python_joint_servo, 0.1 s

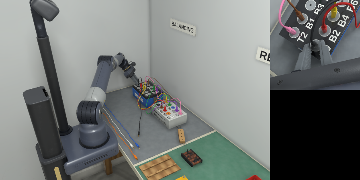R joints -51 76 25 -35 85 103, 573 427 118, 40 -42 -81, -73 -69 0, 20. Torso joints 550. Base. Camera -210 -995 966, 41 77 -49, 87 -49 -4
arm.servo_j([-0.887, 1.333, 0.439, -0.615, 1.480, 1.795])
arm.gripper.move(0.020)
torso.move(0.550)
base.move(0.000, 0.000, 0.000)

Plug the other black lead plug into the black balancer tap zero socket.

arm.servo_j([-0.899, 1.284, 0.411, -0.608, 1.549, 1.755])
